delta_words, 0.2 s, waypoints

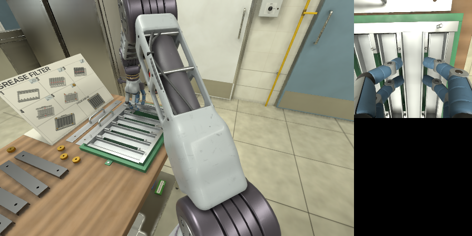R -211 470 708, -3 100 1, 35 0 94, 32, tips 19 -24 146, 18 24 146, -18 24 146, -18 -24 146. Base. Camera 535, 0 62 79, 100 0 0

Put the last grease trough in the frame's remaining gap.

R right 1 down 5 near 1 tipleft 1 close 15t500516495i500477492m500478492r500522492 B500500500
